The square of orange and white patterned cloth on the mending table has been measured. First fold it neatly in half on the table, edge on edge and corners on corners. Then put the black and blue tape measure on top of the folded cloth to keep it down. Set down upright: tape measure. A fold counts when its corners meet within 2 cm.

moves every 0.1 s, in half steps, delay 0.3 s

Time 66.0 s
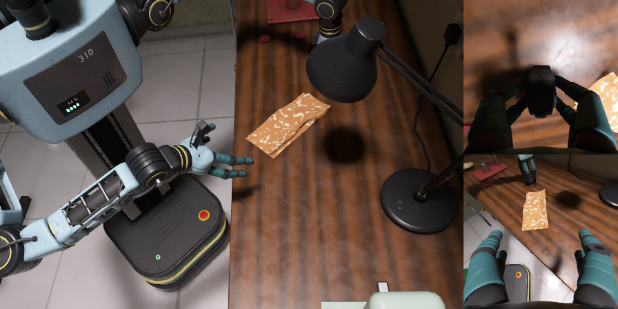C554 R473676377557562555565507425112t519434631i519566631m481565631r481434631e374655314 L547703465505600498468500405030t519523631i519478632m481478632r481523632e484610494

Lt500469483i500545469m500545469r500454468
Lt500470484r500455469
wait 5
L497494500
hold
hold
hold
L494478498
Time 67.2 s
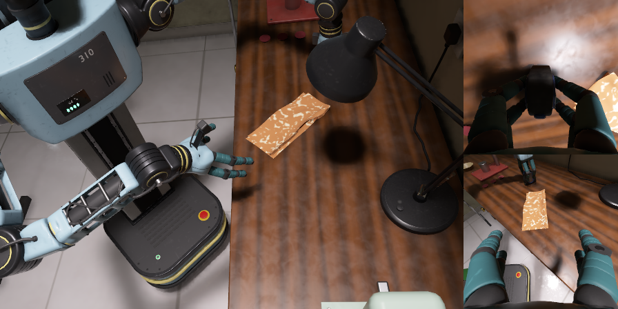C554 R473676377557562555565507425112t519434631i519566631m481565631r481434631e374655314 L547703465505600499468500405025t519520630i519479631m481479631r481520631e484610494

L488460493
L473442476500494500500
L457434457500488500500
L438444437500480500500e482442488
L424460422500476500500e487446481
L414476412499474502500e492456478
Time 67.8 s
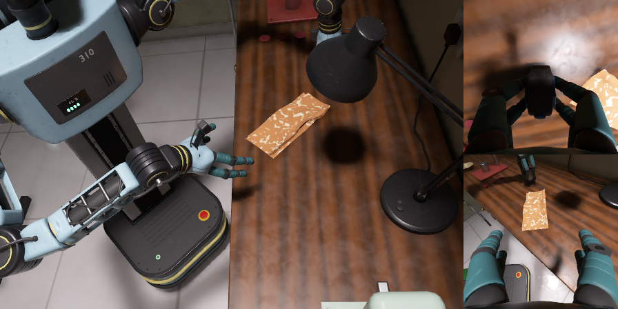C554 R473676377557562555565507425112t519434631i519566631m481565631r481434631e374655314 L543696461505600499471500404025t519520630i519479631m481479631r481520631e481603494

L411488410499474502500
L410500408499476502500
L411510410499478502500
L416518413499480502500
L422524421499482502500e529502462
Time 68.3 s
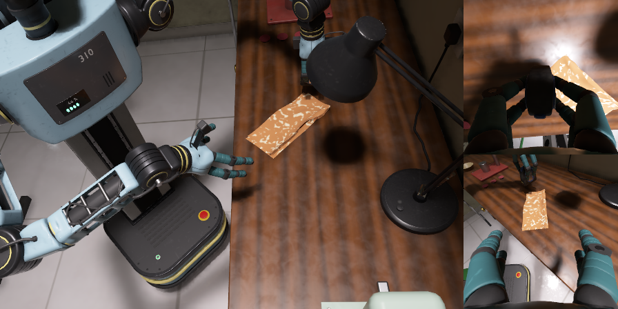C554 R473676377557562555565507425112t519434631i519566631m481565631r481434631e374655314 L529691445506600500487501401025t519520630i519479631m481479631r481520631e479593489

L435524437499486502500
L451518452497490500500
L470510473497494500500
L485504487
hold
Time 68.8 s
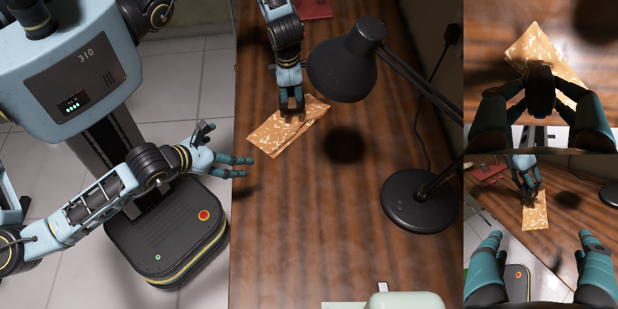C554 R473676377557562555565507425112t519434631i519566631m481565631r481434631e374655314 L513695428505600501501501400025t519520630i519479631m481479631r481520631e485593482

hold
hold
L497496500
hold
L497502500
